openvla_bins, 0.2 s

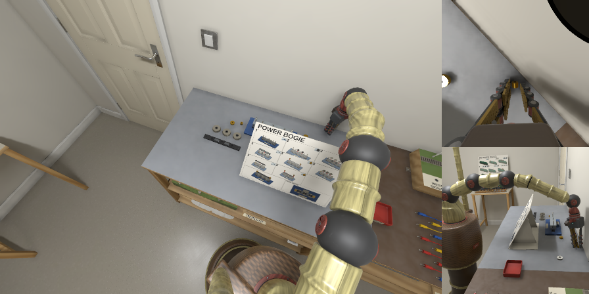R 619 -99 1039, 17 41 90, 87 -49 6, 23. Base. Camera 885, 0 -49 -87

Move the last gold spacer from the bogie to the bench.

128 129 130 128 128 128 18 128 128 128
